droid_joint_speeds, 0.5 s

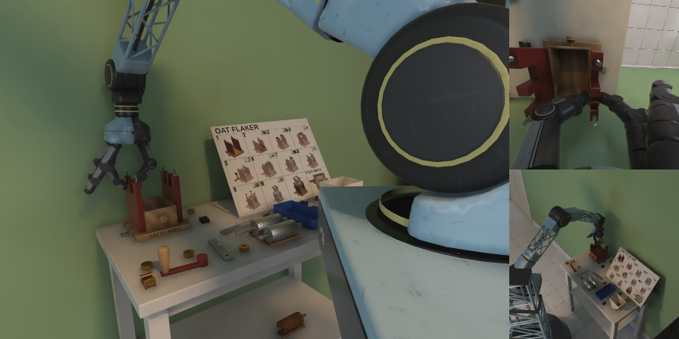R joints 47 47 5 80 1 53 -84, 637 -543 940, 6 4 -100, 77 63 7, 11, tips 0 -19 175, 30 106 172, 0 16 178, -30 96 176. Torso joints 504. Base. Camera 216 295 1155, 9 -97 -22, -100 -9 -4

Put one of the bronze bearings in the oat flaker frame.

[0.00, 0.00, 0.00, 0.00, 0.00, 0.00, 0.00, 0.90, 0.000, -0.038, 0.013, 0.000, -0.004, 0.003, 0.000, 0.063, 0.029, 0.000, 0.000, 0.000, 0.000, 0.000, 0.000, 0.000]
